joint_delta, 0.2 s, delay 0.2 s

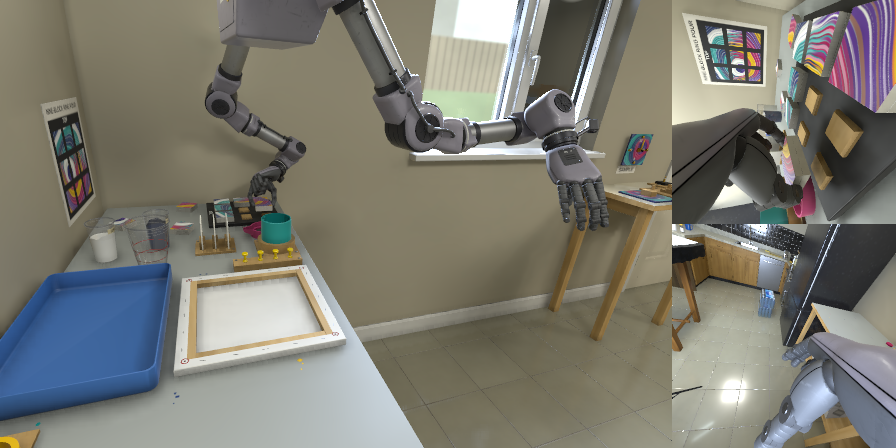R joints 29 2 67 -36 -97 119, 557 -412 252, 28 -10 -95, -47 -88 -5, 96, tips 15 -12 123, 26 105 124, 5 106 125, -16 106 122, -40 102 103. L joints -25 29 85 66 -113 158, 57 334 64, -9 -75 -66, 99 -3 -10, 33, tips 15 -14 124, 23 -79 125, 5 -45 62, -12 -42 56, -28 -40 51. Torso joints 782. Base. Camera -204 -852 474, 39 84 -37, 92 -39 6

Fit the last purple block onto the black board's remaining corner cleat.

R500500500500500500500 L519497474510509505484t502485498i499515498m500500500r500500500l500500500 B500500500
